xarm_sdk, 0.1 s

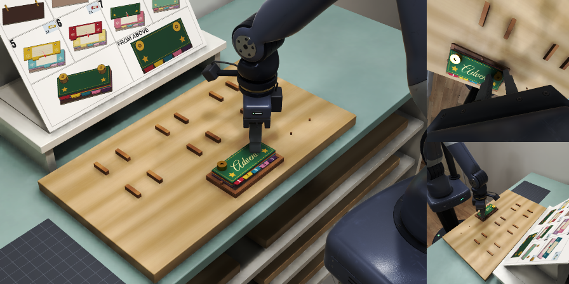R 410 117 64, 1 0 -100, 81 -59 1, 26. Camera -330 701 843, 64 -43 -64, -57 -82 -2
arm.set_servo_cartesian([410.5, 116.6, 64.3, 179.4, -0.3, 53.9])
arm.set_gripper_position(205)

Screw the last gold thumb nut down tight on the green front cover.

arm.set_servo_cartesian([410.3, 117.0, 72.6, 179.4, -0.3, 53.9])
arm.set_gripper_position(514)
